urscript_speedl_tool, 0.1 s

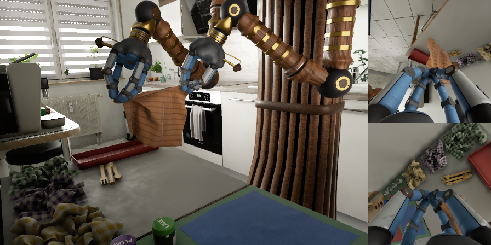R -198 73 730, -33 85 -42, 60 53 60, 7, tips 0 -14 177, 5 -1 173, -1 12 176, -11 2 176. L 10 72 885, -54 83 13, 41 39 -83, 3, tips 0 11 177, 11 -2 177, 0 -11 177, -12 3 178. Base. Camera 1100, -1 22 98, 100 5 0

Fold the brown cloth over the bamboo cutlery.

speedl(in_tool([0.000, 0.000, 0.000, 0.00, 0.00, 0.00]), a=5) # right
rq_move(255) # right
set_thumb([0.000, 0.000, 0.000]) # right
set_index([0.000, 0.000, 0.000]) # right
set_middle([0.000, 0.000, 0.000]) # right
set_ring([0.000, 0.000, 0.000]) # right
speedl(in_tool([0.000, 0.000, 0.000, 0.00, 0.00, 0.00]), a=5) # left
rq_move(255) # left
set_thumb([0.000, 0.000, 0.000]) # left
set_index([0.000, 0.000, 0.000]) # left
set_middle([0.000, 0.000, 0.000]) # left
set_ring([0.000, 0.000, 0.000]) # left
set_base([0.000, 0.000, 0.00])
